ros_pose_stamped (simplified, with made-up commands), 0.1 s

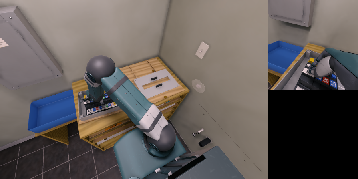R 566 312 115, 4 49 -87, 100 -9 0, 0, tips 17 42 123, 17 50 125, 6 45 65. Base. Head -24 54. Camera 7 144 870, 54 -24 -81, -41 -91 0
pose: {position: {x: 0.5664, y: 0.3119, z: 0.1150}, orientation: {x: -0.713, y: -0.652, z: -0.188, w: 0.174}}
gripper: {position: 0.0000}
thumb: {thumb_x: 0.0167, thumb_y: 0.0415, thumb_z: 0.1232}
index: {index_x: 0.0168, index_y: 0.0504, index_z: 0.1251}
middle: {middle_x: 0.0065, middle_y: 0.0446, middle_z: 0.0650}
base: {forward: 0.0000, left: 0.0000, turn_left: 0.000}
head: {pan: -0.426, tilt: 0.940}

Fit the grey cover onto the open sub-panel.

pose: {position: {x: 0.5689, y: 0.2726, z: 0.1393}, orientation: {x: -0.719, y: -0.659, z: -0.168, w: 0.146}}
gripper: {position: 0.0105}
thumb: {thumb_x: 0.0147, thumb_y: 0.0275, thumb_z: 0.1242}
index: {index_x: 0.0148, index_y: 0.0664, index_z: 0.1251}
middle: {middle_x: 0.0065, middle_y: 0.0439, middle_z: 0.0732}
head: {pan: -0.425, tilt: 0.940}
